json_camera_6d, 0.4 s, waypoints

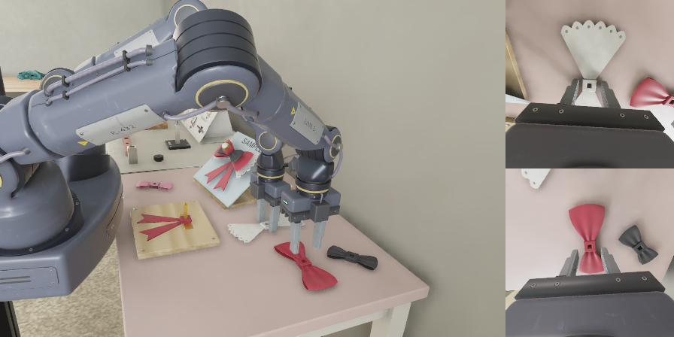R 110 158 755, -5 93 36, 92 -10 37, 42. L 36 135 915, -5 93 35, 53 32 -79, 42. Base. Camera 467, 5 -93 -36
{"right": {"position": [0.110, 0.158, 0.755], "rotation": [-0.379, -0.349, 0.857, 0.924, -0.097, 0.370], "gripper": 0.042}, "left": {"position": [0.036, 0.135, 0.915], "rotation": [0.850, -0.151, 0.505, 0.525, 0.324, -0.787], "gripper": 0.042}, "base": [0.000, 0.000, 0.000]}

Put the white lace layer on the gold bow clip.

{"right": {"position": [0.110, 0.158, 0.755], "rotation": [-0.379, -0.349, 0.857, 0.924, -0.096, 0.370], "gripper": 0.042}, "left": {"position": [0.036, 0.135, 0.914], "rotation": [0.857, -0.148, 0.494, 0.513, 0.333, -0.791], "gripper": 0.000}, "base": [0.000, 0.000, 0.000]}
